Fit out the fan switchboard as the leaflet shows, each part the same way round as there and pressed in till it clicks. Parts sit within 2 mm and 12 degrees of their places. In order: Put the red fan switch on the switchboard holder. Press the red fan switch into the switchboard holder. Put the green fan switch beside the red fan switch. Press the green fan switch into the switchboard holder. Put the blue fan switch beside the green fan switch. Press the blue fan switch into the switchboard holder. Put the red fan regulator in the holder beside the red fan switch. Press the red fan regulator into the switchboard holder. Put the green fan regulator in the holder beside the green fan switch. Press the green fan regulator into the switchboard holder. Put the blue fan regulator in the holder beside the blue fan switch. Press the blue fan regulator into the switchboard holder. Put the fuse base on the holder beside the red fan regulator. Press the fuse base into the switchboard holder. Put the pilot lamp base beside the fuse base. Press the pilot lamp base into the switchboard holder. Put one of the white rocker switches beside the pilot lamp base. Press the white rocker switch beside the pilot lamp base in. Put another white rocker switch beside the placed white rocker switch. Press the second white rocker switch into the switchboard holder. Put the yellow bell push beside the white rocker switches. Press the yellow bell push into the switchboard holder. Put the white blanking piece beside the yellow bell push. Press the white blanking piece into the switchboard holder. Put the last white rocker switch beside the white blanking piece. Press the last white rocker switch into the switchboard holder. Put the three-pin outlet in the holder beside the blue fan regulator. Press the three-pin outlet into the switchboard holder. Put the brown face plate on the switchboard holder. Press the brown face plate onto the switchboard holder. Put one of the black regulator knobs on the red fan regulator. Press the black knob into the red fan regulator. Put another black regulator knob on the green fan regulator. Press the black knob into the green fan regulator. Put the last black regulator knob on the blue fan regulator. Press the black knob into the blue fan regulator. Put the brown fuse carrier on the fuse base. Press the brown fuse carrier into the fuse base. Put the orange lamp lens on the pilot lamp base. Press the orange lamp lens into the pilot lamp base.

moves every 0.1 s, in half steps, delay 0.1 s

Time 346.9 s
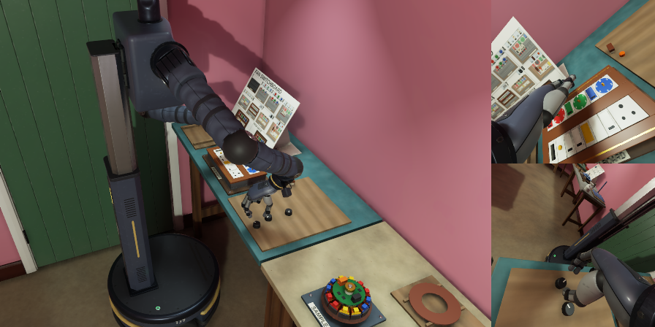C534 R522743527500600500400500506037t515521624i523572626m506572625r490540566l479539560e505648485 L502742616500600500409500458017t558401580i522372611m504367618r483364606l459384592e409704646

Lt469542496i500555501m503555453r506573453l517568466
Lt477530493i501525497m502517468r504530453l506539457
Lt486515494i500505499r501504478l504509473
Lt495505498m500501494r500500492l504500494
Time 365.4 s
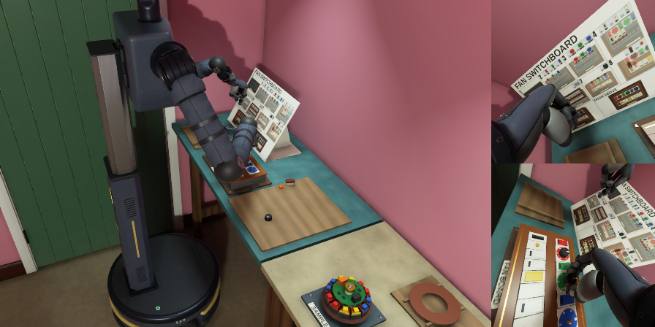C534 R511741616500600500509500600019t515530624i524563626m506564625r490542556l478542551e497685514 L505714683500600500414500450000t521456580i518454624m506456575r490460566l478461560e410694689

hold
hold
R499498498
hold
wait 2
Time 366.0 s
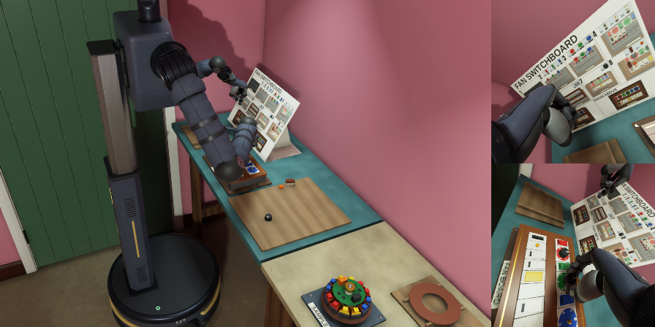C534 R511740616500600500509500600019t515530624i524563626m506564625r490542556l478542551e497685514 L505714684500600500414500450000t521456580i518454624m506456575r490460566l478461560e410694689

R502508499
R502516499
R500514500
R500510500
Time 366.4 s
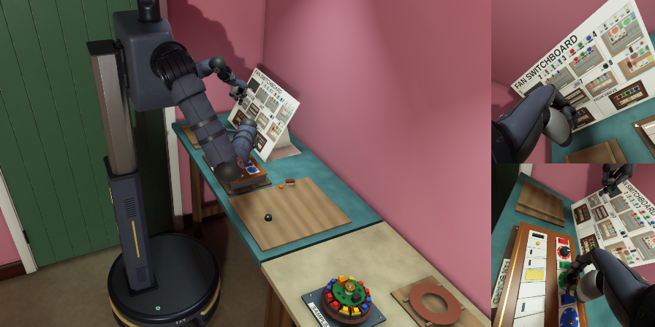C534 R511742616499600500509500600019t515530624i524563626m506564625r490542556l478542551e497686514 L505714684500600500414500450000t521456580i518454624m506456575r490460566l478461560e410694689

R502510499
R502510499
R502506499
hold
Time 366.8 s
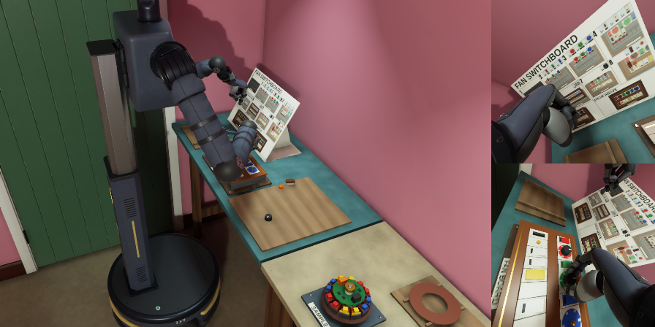C534 R511744616499600500509500600019t515530624i524563626m506564625r490542556l478542551e497686514 L505714684500600500414500450000t521456580i518454624m506456575r490460566l478461560e410694689

hold
Rt501508498i499494498m500497499
Rt500503500i500498500m500499500
Rt500499500i500501500m500501500
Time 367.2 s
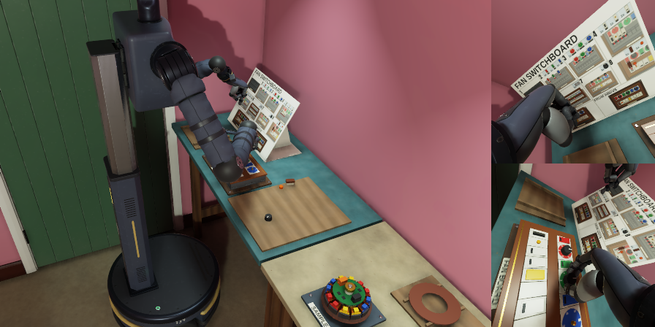C534 R512744616499600500509500600019t515530624i524563626m506564625r490542556l478542551e497686514 L505714684500600500414500450000t521456580i518454624m506456575r490460566l478461560e410694689

Rt500498500i500502500m500502500
Rt500497500i500503500m500503500
Rt500496500i500504500m500504500
Rt500495500i499508499m500505500r500500503l500499504
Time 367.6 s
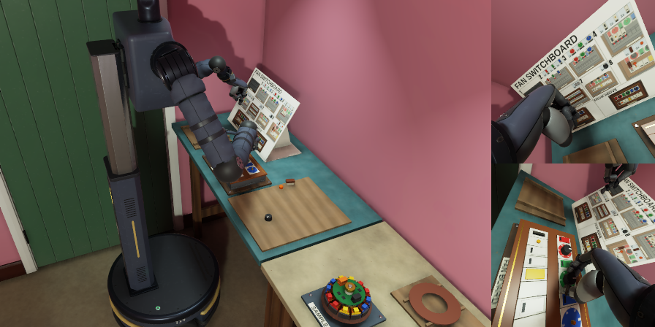C534 R512744616500600500509500600025t515527625i524567626m506567625r490542556l478542551e497686514 L505714684500600500414500450000t521456580i518454624m506456575r490460566l478461560e410694689

Ri499505499r500499504l500499503
Rr500500505l501498506
Rr500499504l500500503
R498498501i500499500r500500503l500500503
